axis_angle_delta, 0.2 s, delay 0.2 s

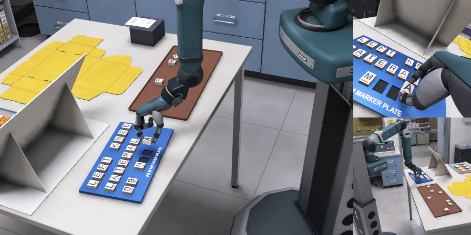R 564 -21 50, 18 31 -93, 85 -52 0, 12, tips 16 27 124, 16 65 125, 6 44 63. Base. Camera 689 1049 937, -16 -78 -61, -97 23 -5

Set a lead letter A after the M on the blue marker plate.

position: 2.5 4.7 -0.7; rotation: 0.10 -0.07 0.99 4.6; gripper: 0.0; thumb: 0.1 1.2 -0.3; index: 0.2 -1.2 -0.3; middle: 0.0 0.0 0.0
base: 0.0 0.0 0.0
